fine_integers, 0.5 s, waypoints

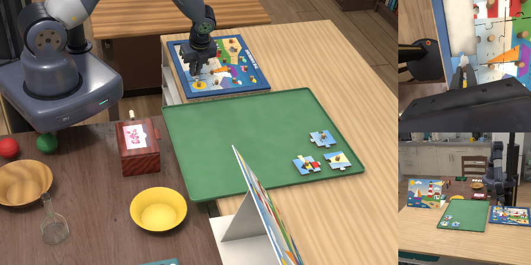R 146 461 34, -20 6 -98, 30 95 0, 11. Base. Camera 1191 -486 1011, -55 51 -66, 66 75 3
14618,46072,3450,-4467,-28993,-442,1057,0,0,0

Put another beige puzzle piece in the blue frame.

14618,46072,3050,-4338,-29005,-428,2957,-1,-2,1
